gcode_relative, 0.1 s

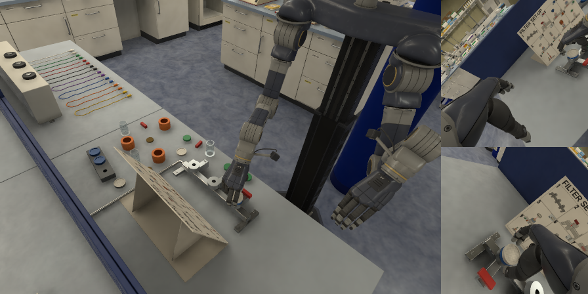R 523 -28 102, 0 0 -100, 94 34 0, 56, tips 15 11 124, 24 82 126, 6 82 125, -10 41 64, -22 40 58. L 443 300 292, 0 0 -100, -96 28 0, 96, tips 15 12 123, 21 -106 124, 4 -106 125, -13 -107 122, -28 -104 102. Base. Camera 1007 328 895, -54 -50 -68, -71 70 4

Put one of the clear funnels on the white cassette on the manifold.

T1 G91 G1 X-0.4 Y-0.3 Z4.7 A0.0 B0.0 C0.0 S56.2
